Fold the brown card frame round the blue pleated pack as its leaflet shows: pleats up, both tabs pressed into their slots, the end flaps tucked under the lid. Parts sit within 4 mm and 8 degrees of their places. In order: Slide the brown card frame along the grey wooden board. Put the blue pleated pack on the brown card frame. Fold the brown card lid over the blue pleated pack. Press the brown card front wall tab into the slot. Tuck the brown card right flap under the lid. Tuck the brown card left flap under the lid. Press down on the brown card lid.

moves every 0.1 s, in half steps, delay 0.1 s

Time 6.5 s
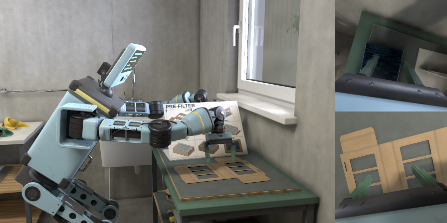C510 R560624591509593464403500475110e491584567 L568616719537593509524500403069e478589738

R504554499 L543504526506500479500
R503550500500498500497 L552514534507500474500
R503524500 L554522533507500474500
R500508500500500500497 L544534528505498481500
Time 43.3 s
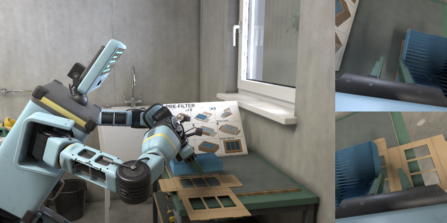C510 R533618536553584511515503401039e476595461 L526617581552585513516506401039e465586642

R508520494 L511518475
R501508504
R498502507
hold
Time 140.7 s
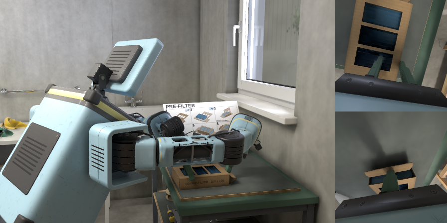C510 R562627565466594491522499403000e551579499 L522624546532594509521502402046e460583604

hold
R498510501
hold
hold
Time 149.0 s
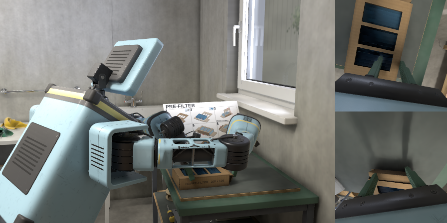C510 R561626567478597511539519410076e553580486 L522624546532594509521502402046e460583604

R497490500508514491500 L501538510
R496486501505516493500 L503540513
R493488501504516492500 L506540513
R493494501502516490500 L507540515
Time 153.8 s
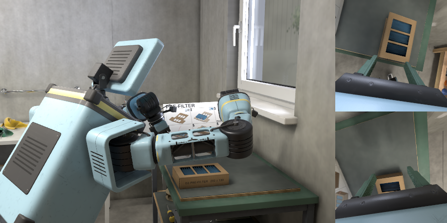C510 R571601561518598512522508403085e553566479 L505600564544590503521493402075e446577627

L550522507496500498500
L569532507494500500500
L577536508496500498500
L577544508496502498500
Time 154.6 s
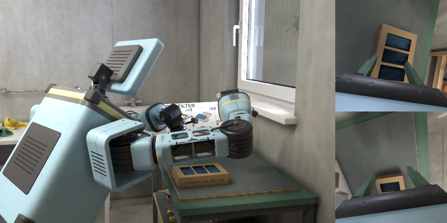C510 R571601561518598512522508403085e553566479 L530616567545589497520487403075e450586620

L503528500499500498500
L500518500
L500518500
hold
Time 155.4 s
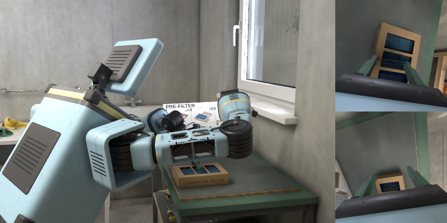C510 R571601560518598512522508403085e553566479 L531619567545589497520487403075e450587620

L463434497503500500500
L444440492
L433452491504500502500
L425464492504498502500
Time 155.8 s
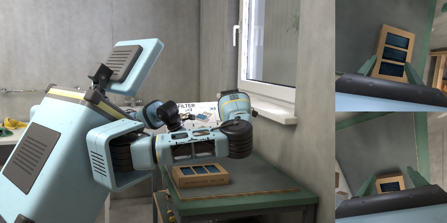C510 R571601560518598512522508403085e553566479 L524608566546589498520488403075e449582622

L423470492504498502500
L435478494504498502500
L452486496504500502500
L475494498
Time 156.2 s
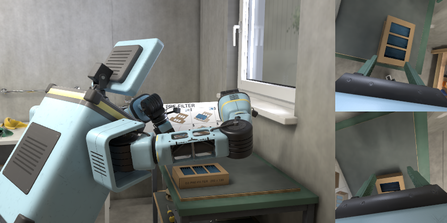C510 R571601561518598512522508403085e553566479 L507601564545589502521491403075e446578627

L493498498501500502500
hold
hold
hold
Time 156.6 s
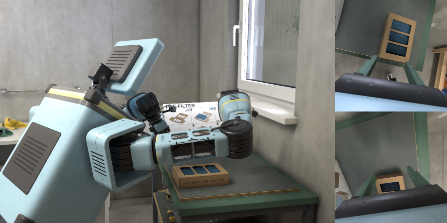C510 R571601560518598512522508403085e553566479 L505600564545589503521492402075e446578627

hold
hold
hold
hold
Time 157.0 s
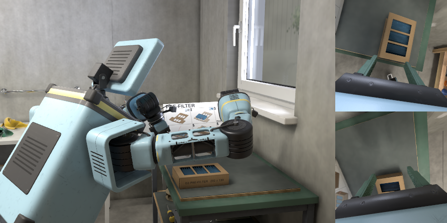C510 R571601561518598512522508403085e553566479 L505600564544590503521493402075e446578627

hold
hold
hold
hold
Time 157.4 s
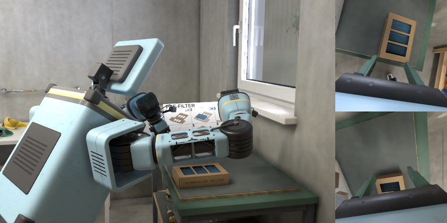C510 R571601561518598512522508403085e553566479 L505600564544590503521492402075e446578627

done
